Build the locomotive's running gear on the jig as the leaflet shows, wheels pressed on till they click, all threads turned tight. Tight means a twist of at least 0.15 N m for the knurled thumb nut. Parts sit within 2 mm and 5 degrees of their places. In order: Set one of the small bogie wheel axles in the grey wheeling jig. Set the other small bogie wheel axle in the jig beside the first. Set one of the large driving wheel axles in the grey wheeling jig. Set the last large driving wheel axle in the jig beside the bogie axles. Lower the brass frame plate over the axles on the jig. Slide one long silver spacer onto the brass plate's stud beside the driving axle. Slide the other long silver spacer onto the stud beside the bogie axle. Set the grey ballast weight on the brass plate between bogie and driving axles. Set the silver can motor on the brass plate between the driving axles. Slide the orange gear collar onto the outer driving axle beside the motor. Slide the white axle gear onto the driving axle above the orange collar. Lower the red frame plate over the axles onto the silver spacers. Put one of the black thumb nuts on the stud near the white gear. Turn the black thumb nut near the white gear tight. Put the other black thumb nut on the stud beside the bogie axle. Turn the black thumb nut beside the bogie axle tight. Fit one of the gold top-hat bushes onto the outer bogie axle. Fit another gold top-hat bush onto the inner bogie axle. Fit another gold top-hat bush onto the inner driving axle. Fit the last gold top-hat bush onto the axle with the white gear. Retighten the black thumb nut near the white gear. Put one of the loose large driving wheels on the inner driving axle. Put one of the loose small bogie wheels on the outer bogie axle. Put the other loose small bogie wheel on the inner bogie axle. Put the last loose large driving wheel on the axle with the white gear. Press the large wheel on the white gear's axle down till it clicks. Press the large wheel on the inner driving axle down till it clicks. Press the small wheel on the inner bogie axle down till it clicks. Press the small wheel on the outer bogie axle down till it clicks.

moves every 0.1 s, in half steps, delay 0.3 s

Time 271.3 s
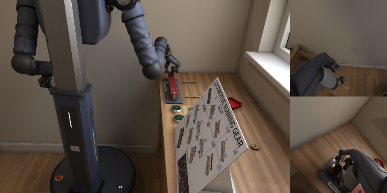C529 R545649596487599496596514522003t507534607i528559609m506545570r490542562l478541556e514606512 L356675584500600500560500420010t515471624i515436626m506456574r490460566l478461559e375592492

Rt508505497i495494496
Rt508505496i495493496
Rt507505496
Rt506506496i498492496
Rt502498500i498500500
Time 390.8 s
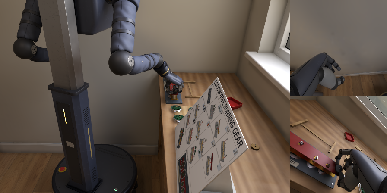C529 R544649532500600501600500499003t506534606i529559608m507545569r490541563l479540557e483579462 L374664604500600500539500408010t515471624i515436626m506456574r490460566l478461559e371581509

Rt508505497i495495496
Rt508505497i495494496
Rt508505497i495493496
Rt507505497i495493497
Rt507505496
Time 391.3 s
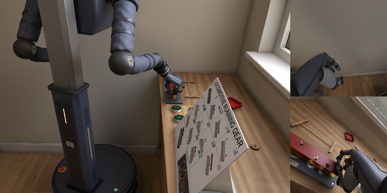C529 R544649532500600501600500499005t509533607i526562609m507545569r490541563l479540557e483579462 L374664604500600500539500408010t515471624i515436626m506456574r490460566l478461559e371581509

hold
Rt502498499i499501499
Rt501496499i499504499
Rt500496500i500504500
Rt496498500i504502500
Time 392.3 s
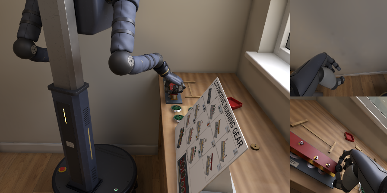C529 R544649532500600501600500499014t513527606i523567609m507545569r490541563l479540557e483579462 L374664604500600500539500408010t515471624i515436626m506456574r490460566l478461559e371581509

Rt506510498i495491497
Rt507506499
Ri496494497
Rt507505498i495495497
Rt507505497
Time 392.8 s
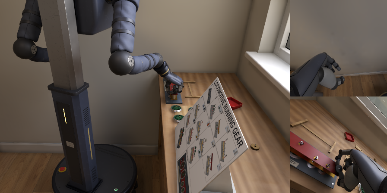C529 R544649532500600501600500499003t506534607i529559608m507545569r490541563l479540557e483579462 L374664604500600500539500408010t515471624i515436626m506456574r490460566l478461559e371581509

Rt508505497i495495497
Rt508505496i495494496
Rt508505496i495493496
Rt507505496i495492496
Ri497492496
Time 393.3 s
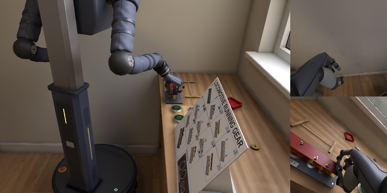C529 R544649532500600501600500499005t510533607i526562609m507545569r490541563l479540557e483579462 L374664604500600500539500408010t515471624i515436626m506456574r490460566l478461559e371581509

Rt502498499i498500499
Rt501497499i499503499
Rt501496500i500504500
Rt498498500i503503500
Rt492499500i507500500
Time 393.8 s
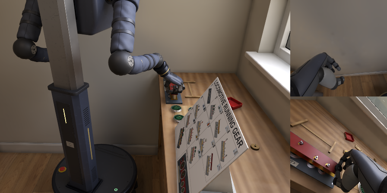C529 R544649532500600501600500499009t517530607i518564609m507545569r490541563l479540557e483579462 L374664604500600500539500408010t515471624i515436626m506456574r490460566l478461559e371581509

Rt488502500i510497500
Rt489503500i510495500
Rt494504500i505495500
Rt501507499i500493498
Rt505509498i495491497
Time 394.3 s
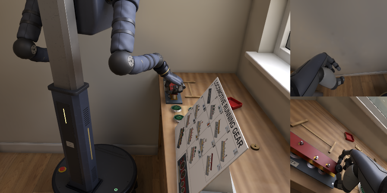C529 R544649532500600501600500499013t510527607i525567608m507545569r490541563l479540557e483579462 L374664604500600500539500408010t515471624i515436626m506456574r490460566l478461559e371581509

Rt506509498i495492497
Rt506505499
Rt507505498i496494497
R500502500t508504498i495494497
Rt508504497i494495496
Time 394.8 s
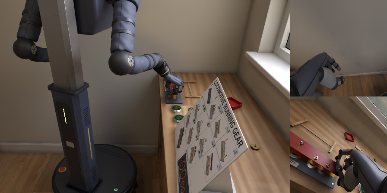C529 R544649532500600501600500499003t506534606i529559608m507545569r490541563l479540557e483579462 L374664604500600500539500408010t515471624i515436626m506456574r490460566l478461559e371581509

Rt508505497i494495497
Rt508505496i494493496
Rt507505496i495492496
Rt507505497
hold
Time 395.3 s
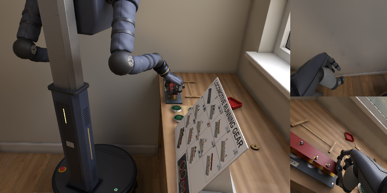C529 R544649532500600501600500499006t511533607i524563609m507545569r490541563l479540557e483579462 L374664604500600500539500408010t515471624i515436626m506456574r490460566l478461559e371581509

Rt501497499i499501499
Rt501496499i500504499
Rt499497500i501504500
Rt494499500i505502500
Rt489501500i509499500
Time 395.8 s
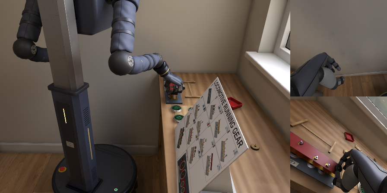C529 R544649532500600501600500499010t518530607i518564608m507545569r490541563l479540557e483579462 L374664604500600500539500408010t515471624i515436626m506456574r490460566l478461559e371581509

Rt488503500i511496500
Rt492504500i508495500
Rt498506500i502494500
Rt504508499i496492498
Rt506509498i494491497
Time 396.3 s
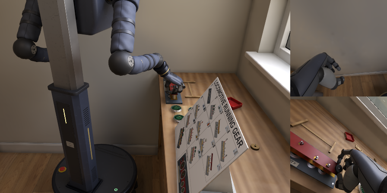C529 R544649532500600501600500499012t507528606i527566608m507545569r490541563l479540557e483579462 L374664604500600500539500408010t515471624i515436626m506456574r490460566l478461559e371581509

Rt507506498
Rt507505498i496494497
hold
Rt507505497i495495496
Rt507505497i494495497
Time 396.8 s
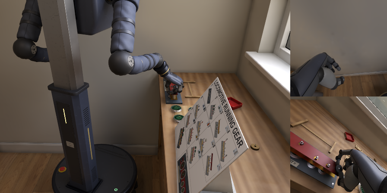C529 R544649532500600501600500499003t506534607i528560608m507545569r490541563l479540557e483579462 L374664604500600500539500408010t515471624i515436626m506456574r490460566l478461559e371581509

Rt508505496i494494496
Rt508505496i495493496
Rt507505496
Ri498491496
Rt502498499i499500499
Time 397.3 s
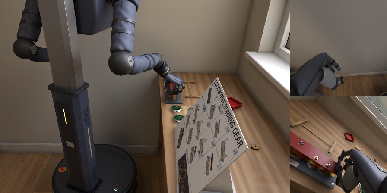C529 R544649532500600501600500499007t512533607i522564609m507545569r490541563l479540557e483579462 L374664604500600500539500408010t515471624i515436626m506456574r490460566l478461559e371581509

Rt501496500i499503500
Ri500504500
Rt497498500i504502500
Rt491500500i508500500
Rt488502500i511497500
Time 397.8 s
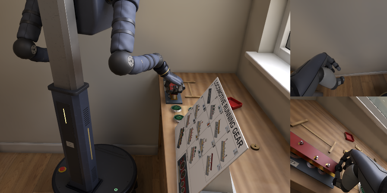C529 R544649532500600501600500499011t518529607i518565608m507545569r490541563l479540557e483579462 L374664604500600500539500408010t515471624i515436626m506456574r490460566l478461559e371581509

Rt489503500i509496500
Rt495505499i504494499
Rt502507499i499492498
Rt506509498i495491497
Rt507507499i495493498
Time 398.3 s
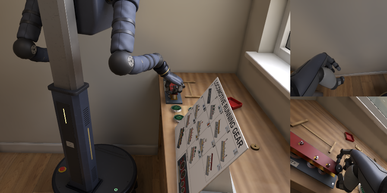C529 R544649532500600501600500499011t505529607i529565609m507545569r490541563l479540557e483579462 L374664604500600500539500408010t515471624i515436626m506456574r490460566l478461559e371581509

Rt506505499
Rt507505498i496494497
Rt507505497i495494496
Rt507505497i494495496
Rt508505497i494494496
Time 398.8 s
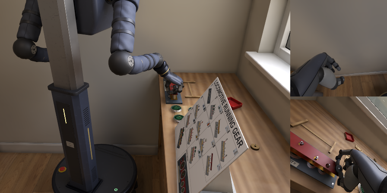C529 R544649532500600501600500499003t507534607i528560609m507545569r490541563l479540557e483579462 L374664604500600500539500408010t515471624i515436626m506456574r490460566l478461559e371581509

Rt508505496i495493496
Rt508505496i496492496
hold
Rt503498499i498499499
Rt502497499i499502499
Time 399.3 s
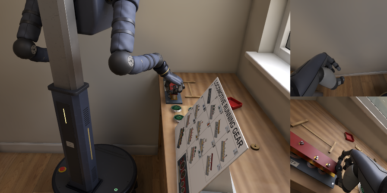C529 R544649532500600501600500499007t513532607i522564609m507545569r490541563l479540557e483579462 L374664604500600500539500408010t515471624i515436626m506456574r490460566l478461559e371581509

Rt501496500i499504500
Rt498497500i501503500
Rt493499500i506501500
Rt489502500i511498500
Rt488503500i511495500
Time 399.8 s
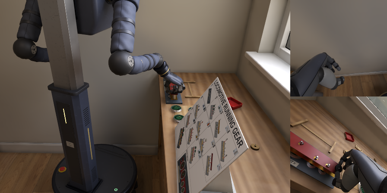C529 R544649532500600501600500499012t518528606i518566608m507545569r490541563l479540557e483579462 L374664604500600500539500408010t515471624i515436626m506456574r490460566l478461559e371581509

Rt493504500i506495500
Rt499506500i500493499
Rt505509498i496492497
Rt506509498i494491497
Rt506505499i495494498
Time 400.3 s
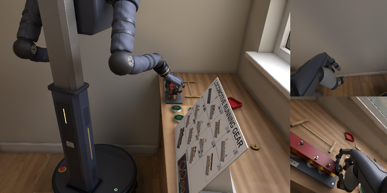C529 R544649532500600501600500499009t504530606i530563609m507545569r490541563l479540557e483579462 L374664604500600500539500408010t515471624i515436626m506456574r490460566l478461559e371581509

Rt507505498i496494497
Ri496494496
Rt507505497i495494496
R500502500t508505497i494494496
Rt509505496i495494496
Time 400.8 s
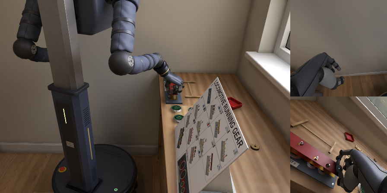C529 R544649532500600501600500499004t507533607i527560609m507545569r490541563l479540557e483579462 L374664604500600500539500408010t515471624i515436626m506456574r490460566l478461559e371581509

Rt508505496i496493496
Ri497492496
Rt505506497
Rt501498499i498500499
Rt501496499i499504499
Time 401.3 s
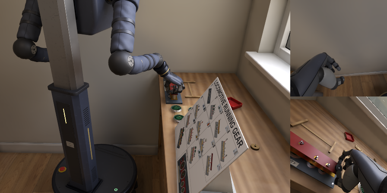C529 R544649532500600501600500499007t515532607i521564609m507545569r490541563l479540557e483579462 L374664604500600500539500408010t515471624i515436626m506456574r490460566l478461559e371581509

Rt500496500i501504500
Rt496498500i505502500
Rt491501500i509499500
Rt488503500i511496500
Rt491504500i508495500
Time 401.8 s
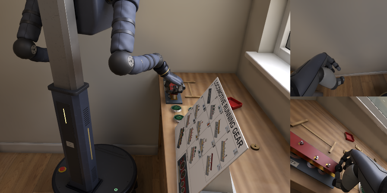C529 R544649532500600501600500499014t517527606i518567608m507545569r490541563l479540557e483579462 L374664604500600500539500408010t515471624i515436626m506456574r490460566l478461559e371581509

Rt497505500i503494500
Rt503507499i497492498
Rt506509498i495491497
Rt506506498i495493497
Ri495494497
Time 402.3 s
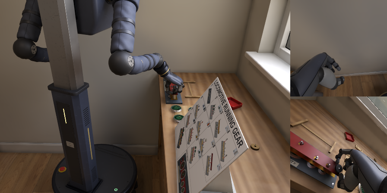C529 R544649532500600501600500499008t504531606i531562608m507545569r490541563l479540557e483579462 L374664604500600500539500408010t515471624i515436626m506456574r490460566l478461559e371581509

Rt507505498
Rt507505498i495495497
Rt508505497i495494496
Rt508505497i494494496
Rt508505497i495493496
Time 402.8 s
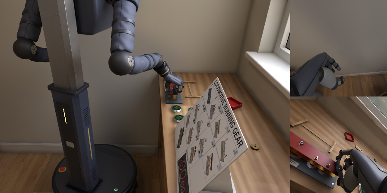C529 R544649532500600501600500499004t507533607i527560609m507545569r490541563l479540557e483579462 L374664604500600500539500408010t515471624i515436626m506456574r490460566l478461559e371581509

Rt507505496i496493496
Rt506506496
Rt502498499i498500499
Rt501497499i499503499
Rt501496500i500504500
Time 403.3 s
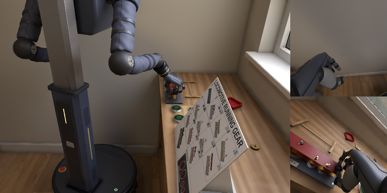C529 R544649532500600501600500499008t515532607i520564609m507545569r490541563l479540557e483579462 L374664604500600500539500408010t515471624i515436626m506456574r490460566l478461559e371581509

Rt498497500i503503500
Rt493499500i507500500
Rt488502500i510497500
Rt488503500i510495500
Rt494504500i505495500
